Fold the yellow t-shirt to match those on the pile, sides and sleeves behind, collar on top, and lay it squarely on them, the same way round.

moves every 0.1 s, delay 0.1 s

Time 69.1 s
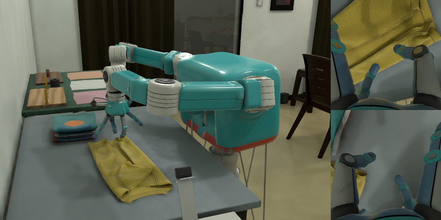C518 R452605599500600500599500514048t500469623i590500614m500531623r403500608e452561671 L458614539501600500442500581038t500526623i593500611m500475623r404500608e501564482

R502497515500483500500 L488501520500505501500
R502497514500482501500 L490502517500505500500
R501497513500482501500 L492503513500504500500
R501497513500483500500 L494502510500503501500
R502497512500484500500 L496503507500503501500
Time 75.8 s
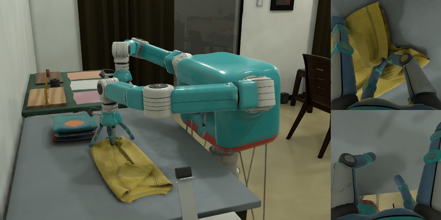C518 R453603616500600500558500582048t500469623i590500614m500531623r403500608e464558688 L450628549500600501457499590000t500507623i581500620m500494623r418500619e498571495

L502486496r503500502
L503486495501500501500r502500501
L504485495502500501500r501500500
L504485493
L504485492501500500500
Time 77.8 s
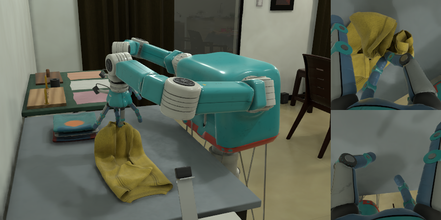C518 R453604616500600500558500582048t500469623i590500614m500531623r403500608e464558688 L463599521493599515458483589000t500507623i583500619m500494623r425500622e513560461

L511495478503500501500
L510496478503500501500
L511498478502500501500
L511500478502500501500
L510501479503500501500
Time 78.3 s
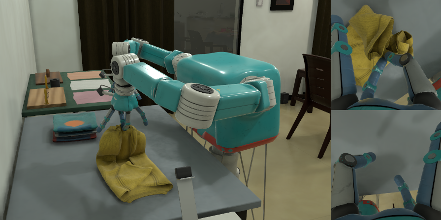C518 R453604616500600500558499582048t500469623i590500614m500531623r403500608e464558688 L469598509491597520458478588000t500507623i583500619m500494623r425500622e523561450

L510502480503500501500
L510503480503500501500
L510505481503500501500
L509506482503500501500
L508507483503500501500
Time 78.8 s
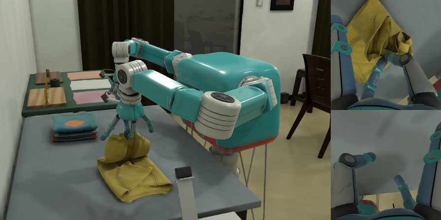C518 R453604616500600500558499582048t500469623i590500614m500531623r403500608e464558688 L474600498489596526459472587000t500507623i583500619m500494623r425500622e535564441

L508508485502500501500
L508509486502500502500
L507510486503500502500
L507510487503500501500
L506510489502500501500
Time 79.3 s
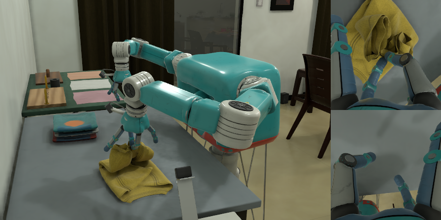C518 R453603616500600500558500582048t500469623i590500614m500531623r403500608e464558688 L478606490486594531459466585000t500507623i583500619m500494623r425500622e545568436

L505511490502500501500
L505511491502500501500
L505511492502500501500
L504511493502500501500
L503510494502500501500
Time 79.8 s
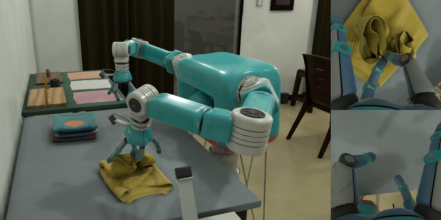C518 R453604616500600500558500582048t500469623i590500614m500531623r403500608e464558688 L481613485484593534460462584000t500507623i583500619m500494623r425500622e552571433

L503510495502500501500
L503509496502500501500
L503509496502500501500
L502509497
L502508498501500501500
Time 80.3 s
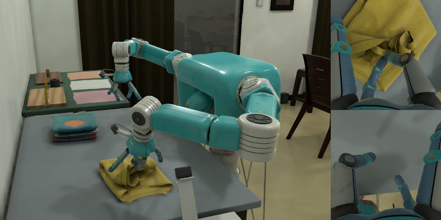C518 R453604616500600500558500582048t500469623i590500614m500531623r403500608e464558688 L482619483483591538461458582000t500507623i583500619m500494623r425500622e556574432

L502507498502500501500
L502505499
hold
hold
hold
hold
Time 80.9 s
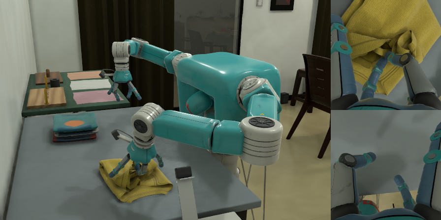C518 R453604616500600500558500582048t500469623i590500614m500531623r403500608e464558688 L482622482482590540461456581000t500507623i583500619m500494623r425500622e558576432

L501499499
L501499498499500500500
L502499497
L503499496498500499500
L504500494498500499500
L504500493498499499500
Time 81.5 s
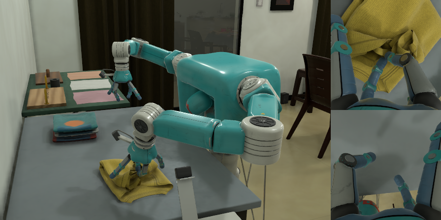C518 R453604616500600500558500582048t500469623i590500614m500531623r403500608e464558688 L483622480483591538461459582000t500507623i583500619m500494623r425500622e559576432

L504500494498499499500
L503500494497500499500
L503500494
L503500495498500499500
L503500496
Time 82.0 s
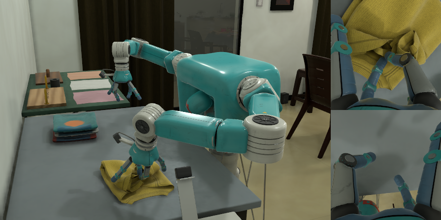C518 R453604616500600500558499582048t500469623i590500614m500531623r403500608e464558688 L485623477484593534460462583000t500507623i583500619m500494623r425500622e560575431

L502499498
L501499499499500500500
hold
hold
hold
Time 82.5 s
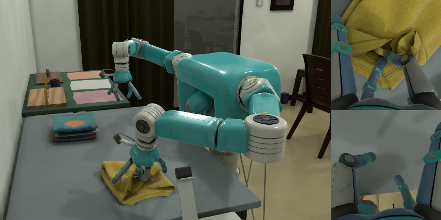C518 R453604616500600500558499582048t500469623i590500614m500531623r403500608e464558688 L485623476485593532459464584000t500507623i583500619m500494623r425500622e560575431

L501498500t500473478i503500498m500535467r498500499
Lt500488490i504500497m500518485r491500495
L502497499499500500500t500508498i509500494m500493498r483500490
L502497499498500499500t500515500m500484500
L502496499t500517501i508500494m500481501r489500493
L501496500499500499500i505500496m500485502r492500494
L501495500498500499500t500504500m500493501
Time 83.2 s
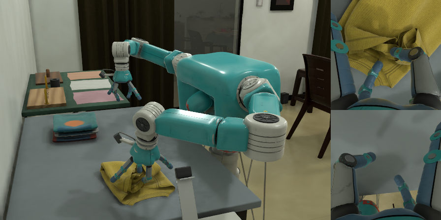C518 R453604616500600500558499582048t500469623i590500614m500531623r403500608e464558688 L486622475486594531459466585027t500521623i590500614m500481622r408500612e560574431

L500494500497500499500i503500497m500499501
L500492501497500498500
L500490501497499497500i504500497
L499488501496498497500i503500497
L499488501496498497500
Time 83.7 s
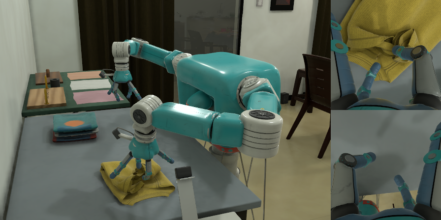C518 R453604616500600500558499582048t500469623i590500614m500531623r403500608e464558688 L486619475489596525457473586032t500523623i591500613m500477623r404500609e558572432

L500488500496498497500i503500497
L500488500496498497500i504500497
L499489501496498498500i504500497
L498491502496497498500
L498493502497496498500i503500497
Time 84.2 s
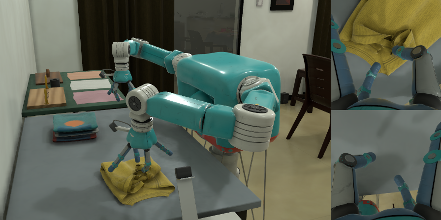C518 R453604616500600500558500582048t500469623i590500614m500531623r403500608e464558688 L485613475493598518452481586032t500523623i593500612m500477623r404500609e553569433

L497493504497496498500i503500497
L496493507497495498500i503500497
L494493510497493498500i502500498
L492494512496491498500
L490494513496491498500
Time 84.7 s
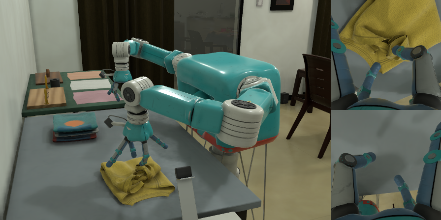C518 R453604616500600500558500582048t500469623i590500614m500531623r403500608e464558688 L482610478496599511442489581032t500523623i593500612m500477623r404500609e547567435

L490494514497490498500i502500498
L490494515497490498500i502500498
L490495516497490498500i502500498e480493512
L489495516497490499500
L490495515497491499500
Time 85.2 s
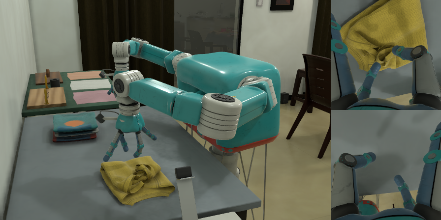C518 R453603616500600500558500582048t500469623i590500614m500531623r403500608e464558688 L476608486499600505427496569032t500523623i591500613m500477623r404500609e536565441

L491496514498492499500
L492496512498493499500
L494497510498494500500
L496497507499495500500
L498498504499497500500
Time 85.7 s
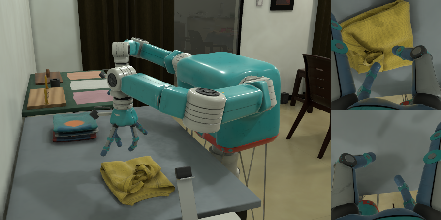C518 R453604616500600500558499582048t500469623i590500614m500531623r403500608e464558688 L471607492500600501418500558032t500523623i590500614m500477623r404500609e527563447

L499498503
hold
hold
hold
L501499501500498500500t500496501i506500495m500506500
L501500502500496500500
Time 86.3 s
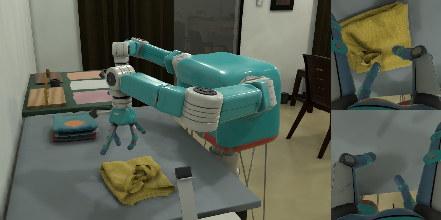C518 R453604616500600500558499582048t500469623i590500614m500531623r403500608e464558688 L471606493500600500418500557032t500523623i590500614m500477623r404500609e526563448

L501501504500494500500t500495500
L502502505500491500500t500496499m500503499
L502503506500487500500t500492497i501500499m500511495r501500501
L501504507500485500500t500497500i501500499m500502500r500500499
L501505509500484500500t500495498i499500500m500509496r501500501
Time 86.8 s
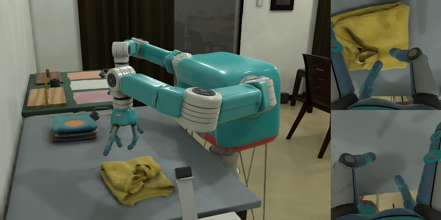C518 R453604616500600500558499582048t500469623i590500614m500531623r403500608e464558688 L471608495500600500410500543018t500516623i596500609m500485623r404500609e525563448

L502505509500483501500t500501501i501500499m500497502r499500499
L502505508500483501500t500501501
L502506507500483500500r498500498
L502506507500482500500
L502506506500483500500
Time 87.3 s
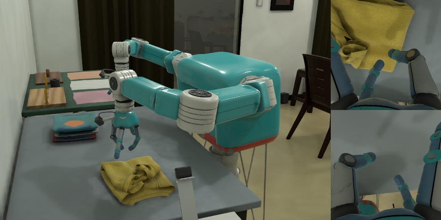C518 R453603616500600500558500582048t500469623i590500614m500531623r403500608e464558688 L471612500500600500401500512015t500515623i597500608m500486623r405500610e523565450

L502507505500485500500r498500498
L503507504500486500500
L503507501500487500500
L502508499500488500500
L502509499500488500500
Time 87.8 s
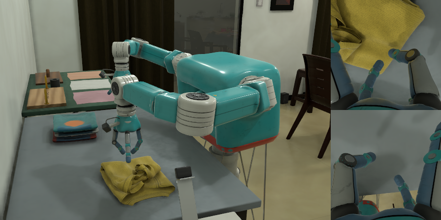C518 R453604616500600500558499582048t500469623i590500614m500531623r403500608e464558688 L472616502500600500401500483016t500515623i597500608m500485623r406500610e523567450

L503510498500488500500
L504510498500489500500
L503509498500490500500
L502507498500493500500
L502504499500495500500
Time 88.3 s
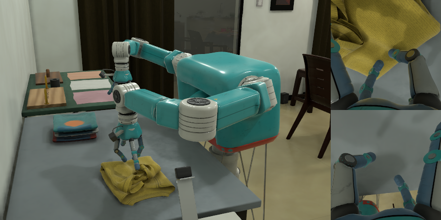C518 R453604616500600500558499582048t500469623i590500614m500531623r403500608e464558688 L473622501500600501407500462016t500515623i597500608m500485623r405500610e524570449

hold
L501499500
hold
hold
L501499498t500504500m500496500
L502499496499500501500t500512500m500487500
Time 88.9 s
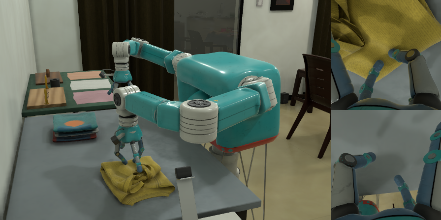C518 R453604616500600500558499582048t500469623i590500614m500531623r403500608e464558688 L474624500500600501409500458016t500515623i597500608m500485623r405500610e524571449

L503499495t500520500m500479500
L503500493t500525500m500473500
L503500492t500528500m500471500
L504499493t500528500m500470500
L504499493t500521500m500477500
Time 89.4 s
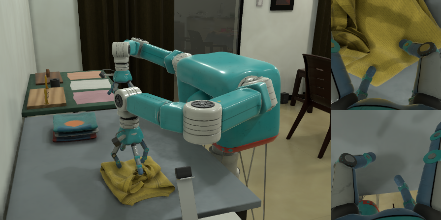C518 R453604616500600500558499582048t500469623i590500614m500531623r403500608e464558688 L475624497499600500409499458068t500541624i597500608m500460624r405500610e527571447

L504499493t500512499
L504499492m500494499
L504499492
L504499492
L504499492
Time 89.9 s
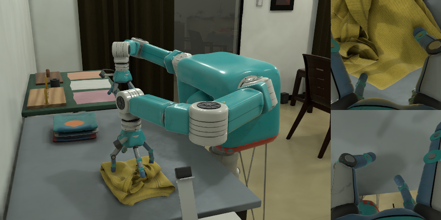C518 R453604616500600500558499582048t500469623i590500614m500531623r403500608e464558688 L477624493499600500409499458111t500562623i597500608m500438623r405500610e530571444

L505499491
L505499491
L505499491
L504499491
L504498491
